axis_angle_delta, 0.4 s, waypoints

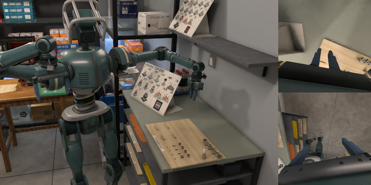R 359 -298 418, 0 0 -100, 0 -100 0, 110. L 336 584 170, -5 -6 -100, 99 -17 -4, 24. Base. Camera 1349 -560 842, -75 53 -40, 57 82 1

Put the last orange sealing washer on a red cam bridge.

right position: 0.0 0.0 0.0
left position: 9.3 -10.8 -2.6; rotation: 0.65 -0.70 0.29 1.8
base: 0.0 0.0 0.0
